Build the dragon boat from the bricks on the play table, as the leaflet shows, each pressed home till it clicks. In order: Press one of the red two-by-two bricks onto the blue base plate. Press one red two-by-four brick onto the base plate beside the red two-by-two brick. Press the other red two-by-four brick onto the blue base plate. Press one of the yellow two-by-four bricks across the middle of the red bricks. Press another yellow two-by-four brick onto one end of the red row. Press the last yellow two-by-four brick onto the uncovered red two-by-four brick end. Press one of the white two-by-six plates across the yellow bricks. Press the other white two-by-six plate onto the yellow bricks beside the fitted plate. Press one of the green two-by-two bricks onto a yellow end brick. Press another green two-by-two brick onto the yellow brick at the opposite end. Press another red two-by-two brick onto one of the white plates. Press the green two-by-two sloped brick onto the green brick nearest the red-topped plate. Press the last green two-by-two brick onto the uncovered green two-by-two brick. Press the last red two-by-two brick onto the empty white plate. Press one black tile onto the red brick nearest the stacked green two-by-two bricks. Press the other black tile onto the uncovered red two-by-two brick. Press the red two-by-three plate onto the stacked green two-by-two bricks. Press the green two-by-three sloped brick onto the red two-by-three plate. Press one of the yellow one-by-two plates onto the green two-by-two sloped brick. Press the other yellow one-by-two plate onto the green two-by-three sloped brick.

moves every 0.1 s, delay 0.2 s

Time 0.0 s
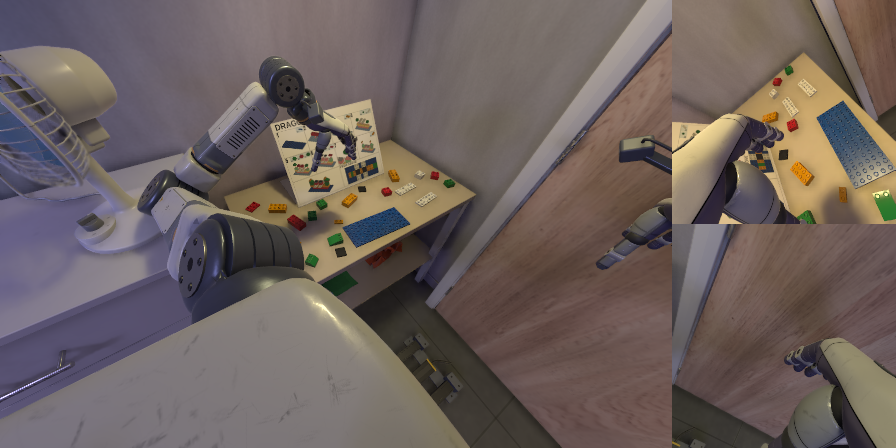C548 R623578306500600500586500551096t515488623i521606624m504606625r487607622l472604602e613556215 L499582379500600500414500449096t515512623i521394624m504394625r487393622l472396602e417578336 E559548

hold
R499500496 L502496496500498500500
R498500490 L506489490500495500500
R498500480 L512480482501491501500
R497500472 L516472475501487501500
R496500467 L520466470501484501500
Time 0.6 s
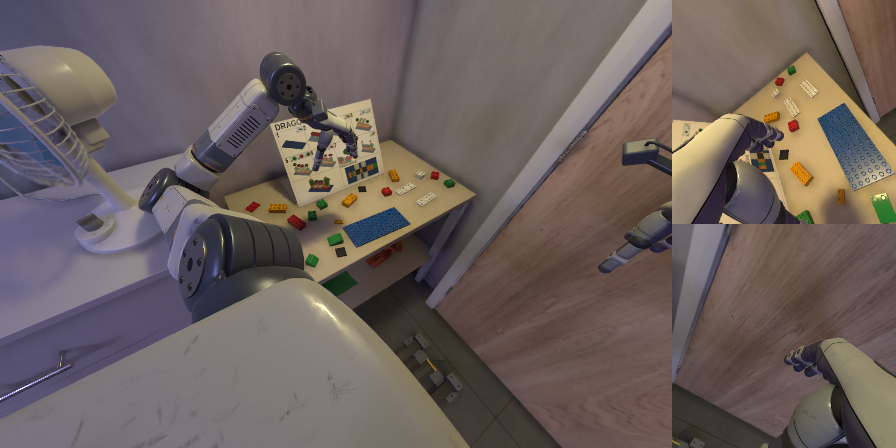C548 R622578304500600500586500551096t515488623i521606624m504606625r487607622l472604602e613556213 L500579377500600500416500445096t515512623i521394624m504394625r487393622l472396602e417577336 E559548

R495500465 L521463468500482501500
R495500464 L522462467500482501500
R495500463 L521463466500482501500
R495500463e503507470 L521463466501482500500
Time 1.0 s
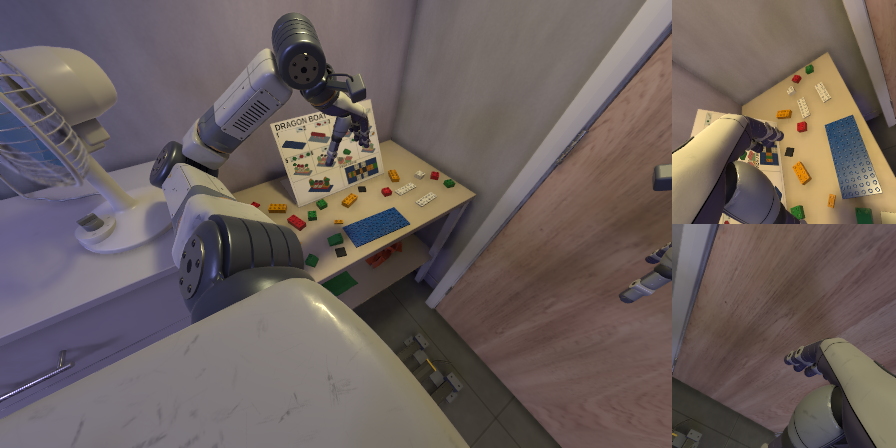C548 R620578290500600500586500551096t515488623i521606624m504606625r487607622l472604602e616558203 L508566365498600501431500428096t515512623i521394624m504394625r487393622l472396602e423567345 E559548

R495500463 L521462465501481501500
R495501467 L519466468500483501500
R496500471 L517470472499486501500e530442504
R496500474 L514473475500487500500e520441494
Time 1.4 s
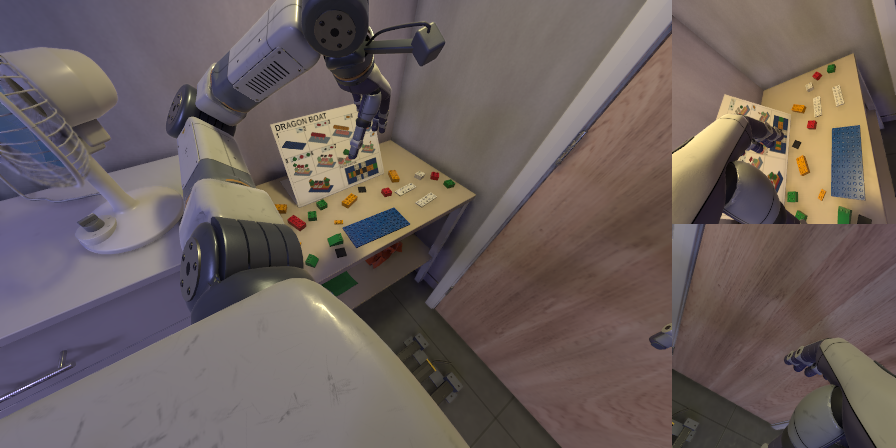C548 R618578276500600500586500551096t515488623i521606624m504606625r487607622l472604602e618561190 L516551351497600502451501413096t515512623i521394624m504394625r487393622l472396602e437546356 E559548

R496499472e499493471 L513470473500485500500e518434485
R495499468e498487464 L515467468500483501500e522428477
R495500464 L516464463500482501500e523426467
R495501463 L515464461501482501500e521431460
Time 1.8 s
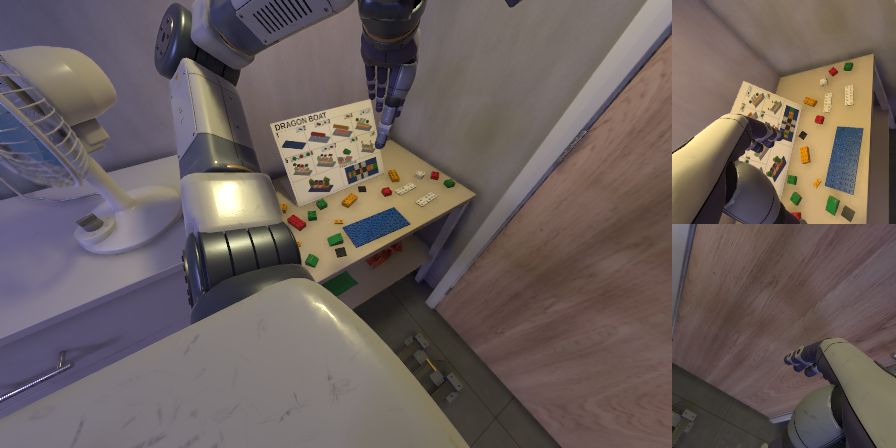C548 R617578264500600500586500551096t515488623i521606624m504606625r487607622l472604602e618560178 L522539340496600501470500405096t515512623i521394624m504394625r487393622l472396602e447521355 E559548

R495500465 L511467462501483500500e518440455
R496500468 L507471464501485500500e513450454
R496500475 L503477470500488500500e508463459
R497500481 L502483477500491501500e505473467
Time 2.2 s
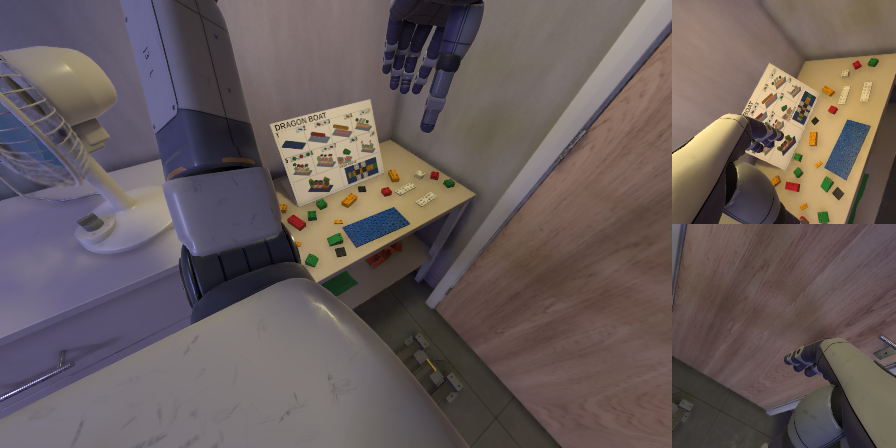C548 R615578250500600500586500551096t515488623i521606624m504606625r487607622l472604602e615558163 L527525325495600502495501400096t515512623i521394624m504394625r487393622l472396602e455493340 E559548

R498500490 L501490487500494501500e503485480
R500500497 Le501494492
R500500501
hold
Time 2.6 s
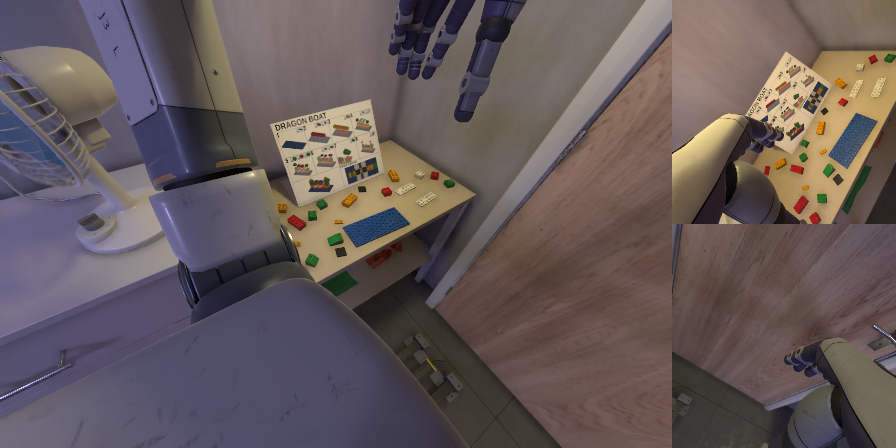C548 R614578243500600500586500551096t515488623i521606624m504606625r487607622l472604602e613558155 L528518317494600501507502400096t515512623i521394624m504394625r487393622l472396602e458481326 E559548

hold
B500500501
B501500504
B502500511
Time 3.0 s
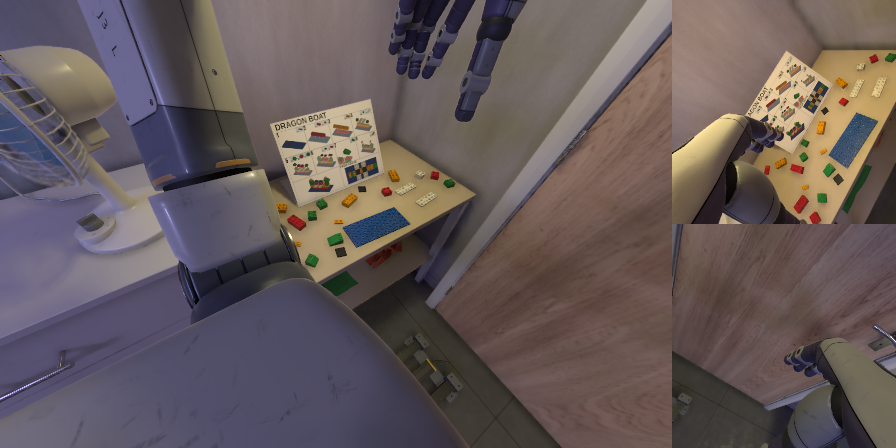C548 R614578243500600500586500551096t515488623i521606624m504606625r487607622l472604602e613558154 L528519317494600501507502400096t515512623i521394624m504394625r487393622l472396602e458481325 E559548

B502500518
B503500526
B505500532
B506500539
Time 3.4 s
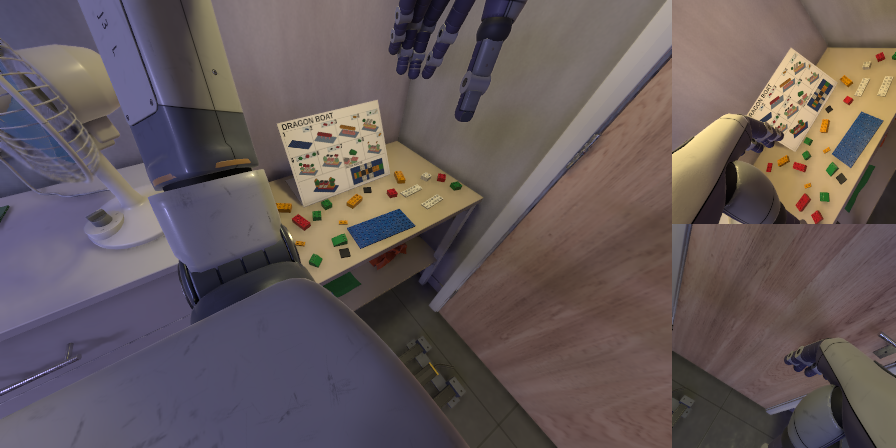C548 R614578243500600500586500551096t515488623i521606624m504606625r487607622l472604602e612558153 L528519317494600501506502400096t515512623i521394624m504394625r487393622l472396602e459481326 E559548

B507500545
B508499551
B509499557
B510499563
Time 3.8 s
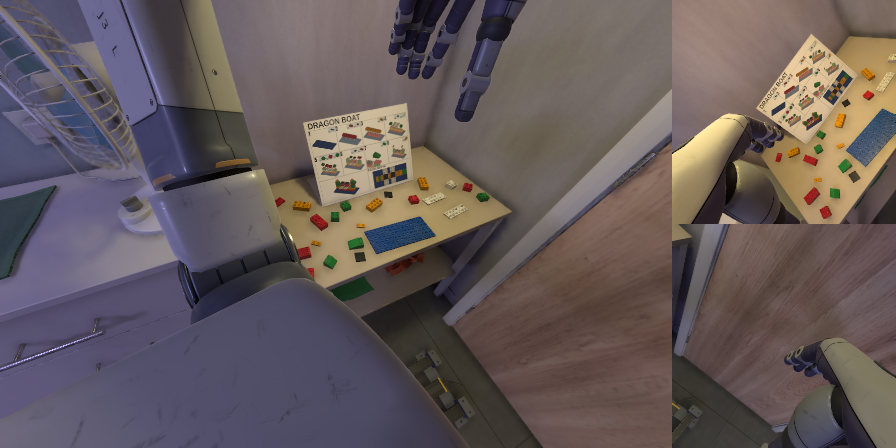C548 R614578243500600500586500551096t515488623i521606624m504606625r487607622l472604602e611558152 L528519317494600501506502400096t515512623i521394624m504394625r487393622l472396602e460481326 E559548

B511498568
B512496571
B513496575
B514495578
